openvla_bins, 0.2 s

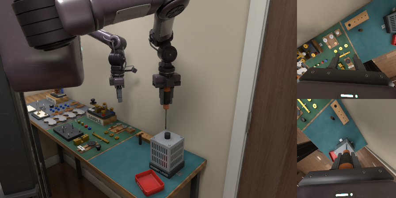R 77 10 945, 1 93 36, 96 -11 26, 29. L -154 -4 1143, 1 93 36, 24 34 -91, 44. Base. Camera 647, -1 -93 -36

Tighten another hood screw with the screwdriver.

127 128 128 127 50 98 1 128 128 128 128 128 128 101 128 128 128
